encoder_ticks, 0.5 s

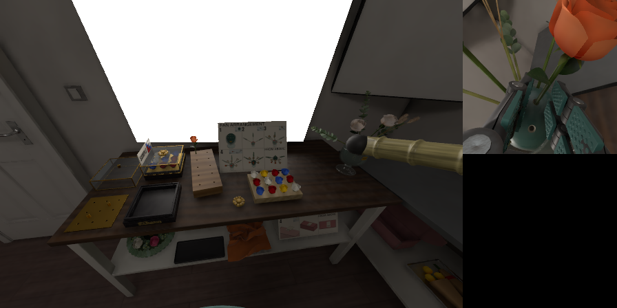R joints 121 54 45 95 35 72 -17, 918 -578 983, 63 -67 -39, -60 -11 -79, 26. Torso joints 527. Base. Camera 138 13 1395, 82 13 -55, 16 -99 0
3428,2663,2561,3129,2451,2863,1851,26,527,0,0,2048

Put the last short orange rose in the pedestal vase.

3474,2676,2575,3239,2479,2934,1834,26,526,0,0,2048
